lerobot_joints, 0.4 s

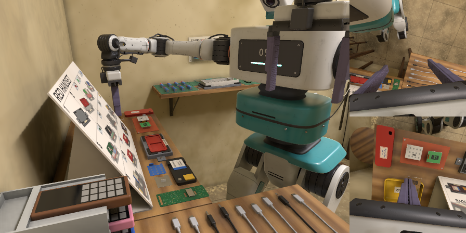R joints 97 77 -89 98 -87 97 -138, 420 -448 47, -1 1 -100, 36 93 1, 1. L joints 133 48 -91 121 131 -101 77, 293 179 219, 0 0 -100, 0 100 0, 128. Torso joints 283. Base. Camera 819 423 358, -58 -74 -34, -78 62 -4
{"right_j1.pos": 96.8, "right_j2.pos": 77.3, "right_j3.pos": -89.3, "right_j4.pos": 98.1, "right_j5.pos": -86.7, "right_j6.pos": 97.2, "right_j7.pos": -138.0, "right_grip.pos": 1, "left_j1.pos": 133.3, "left_j2.pos": 48.4, "left_j3.pos": -91.2, "left_j4.pos": 121.2, "left_j5.pos": 131.2, "left_j6.pos": -100.8, "left_j7.pos": 76.6, "left_grip.pos": 100, "t1.pos": 282.6, "forward.pos": 0.0, "left.pos": 0.0, "turn_left.pos": 0.0}

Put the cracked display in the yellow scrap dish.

{"right_j1.pos": 98.7, "right_j2.pos": 75.3, "right_j3.pos": -92.2, "right_j4.pos": 85.2, "right_j5.pos": -88.5, "right_j6.pos": 96.5, "right_j7.pos": -149.8, "right_grip.pos": 0, "left_j1.pos": 133.2, "left_j2.pos": 48.4, "left_j3.pos": -91.3, "left_j4.pos": 121.4, "left_j5.pos": 131.1, "left_j6.pos": -100.7, "left_j7.pos": 76.6, "left_grip.pos": 100, "t1.pos": 283.7, "forward.pos": -0.1, "left.pos": 0.0, "turn_left.pos": 0.0}
